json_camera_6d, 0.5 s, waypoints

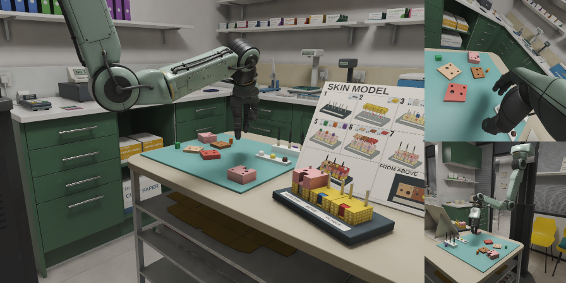R 89 -35 1020, 0 97 25, 23 -24 94, 75, tips 20 9 149, 31 103 150, 8 103 150, -13 48 80. Base. Camera 347, 1 -96 -27
{"arm": {"position": [0.089, -0.035, 1.020], "rotation": [-0.974, -0.059, 0.220, 0.228, -0.244, 0.943], "gripper": 0.075, "thumb": [0.020, 0.009, 0.149], "index": [0.031, 0.103, 0.150], "middle": [0.008, 0.103, 0.150], "ring": [-0.013, 0.048, 0.080]}, "base": [0.000, 0.000, 0.000]}

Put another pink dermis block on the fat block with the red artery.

{"arm": {"position": [0.005, -0.061, 1.195], "rotation": [-0.950, 0.078, -0.301, -0.311, -0.253, 0.916], "gripper": 0.075, "thumb": [0.020, 0.009, 0.149], "index": [0.031, 0.103, 0.150], "middle": [0.008, 0.104, 0.150], "ring": [-0.013, 0.048, 0.079]}, "base": [0.000, 0.000, 0.000]}
